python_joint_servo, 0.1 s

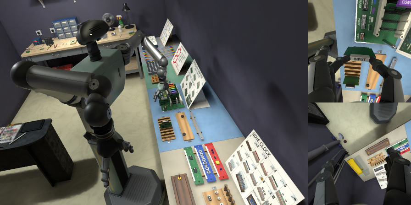R joints -7 139 1 94 -77 48 13, 427 -522 586, 0 0 -100, 0 100 0, 126, tips 0 -75 145, 23 74 147, 0 74 147, -23 74 147. L joints 74 97 -113 125 -57 -18 -40, 242 450 158, -3 -1 -100, 88 47 -3, 44, tips 0 32 144, 23 -80 145, 0 -29 146, -23 -78 145. Torso joints 937. Base. Camera 789 -895 1188, -35 73 -59, 93 34 -13
right.servo_j([-0.117, 2.428, 0.020, 1.633, -1.344, 0.839, 0.227])
right.gripper.move(0.126)
right.move_thumb(0.000, -0.075, 0.145)
right.move_index(0.023, 0.074, 0.147)
right.move_middle(0.000, 0.074, 0.147)
right.move_ring(-0.023, 0.074, 0.147)
left.servo_j([1.299, 1.694, -1.978, 2.189, -0.998, -0.319, -0.692])
left.gripper.move(0.044)
left.move_thumb(0.000, 0.032, 0.144)
left.move_index(0.023, -0.080, 0.145)
left.move_middle(0.000, -0.029, 0.146)
left.move_ring(-0.023, -0.078, 0.145)
torso.move(0.937)
base.move(0.000, 0.000, 0.000)

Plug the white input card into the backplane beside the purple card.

right.servo_j([-0.122, 2.429, 0.022, 1.632, -1.342, 0.839, 0.229])
left.servo_j([1.382, 1.744, -1.988, 2.030, -1.040, -0.195, -0.860])
left.gripper.move(0.029)
left.move_thumb(0.000, 0.014, 0.139)
left.move_middle(0.000, 0.000, 0.136)
left.move_ring(-0.023, -0.078, 0.144)
base.move(0.000, 0.000, 0.001)
